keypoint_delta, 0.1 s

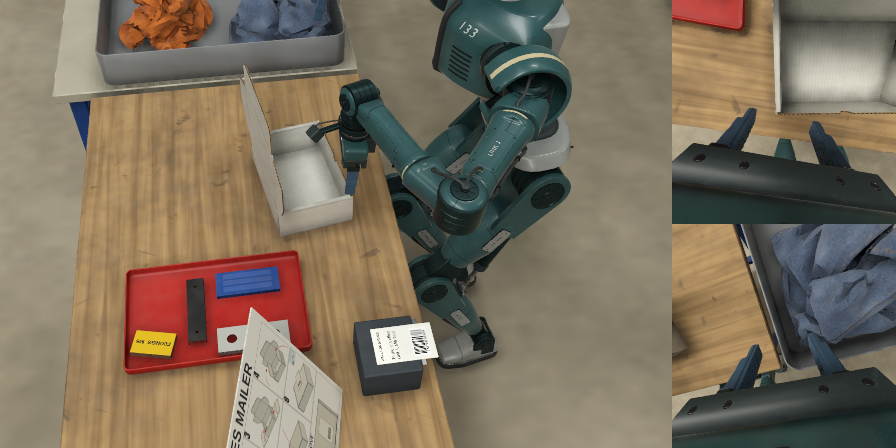R -46 1133 1662, -26 97 -3, -7 1 100, 65. L 28 1175 1121, -9 100 -1, -8 0 100, 75. Base. Camera 2112, 0 77 64, 100 0 0

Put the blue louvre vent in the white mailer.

R500500500 L500500500 B508507503
